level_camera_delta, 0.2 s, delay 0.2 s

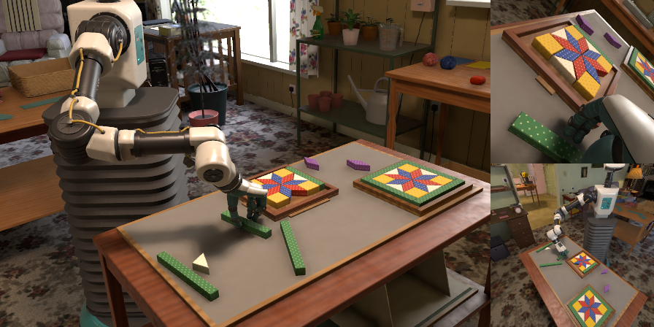R -33 619 1053, 0 100 0, 68 0 73, 32, tips 15 23 124, 24 71 125, 6 70 125, -10 40 66, -21 39 60. Base. Camera 656, -2 41 91, 100 5 0

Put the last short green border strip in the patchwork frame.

R500502500500500500492t500504500i500496500m500497500r500500500l500500500 B500500500
